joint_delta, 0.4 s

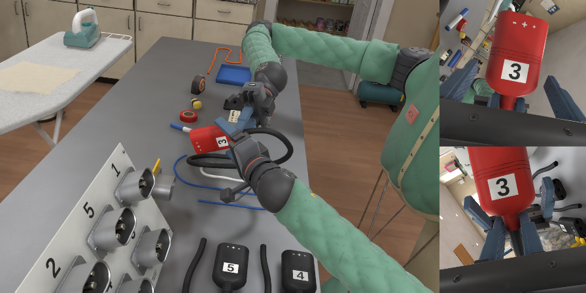R joints 89 37 -87 127 -136 34 154, 655 142 208, 40 85 -35, -36 -21 -91, 21. L joints 60 68 -65 128 -35 6 49, 688 149 194, 46 -89 3, 35 22 91, 92. Torso joints 538. Camera 769 970 652, -7 -86 -50, -100 3 9

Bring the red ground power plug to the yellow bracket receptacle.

R498500502501497501502479 L535487464494492486511500
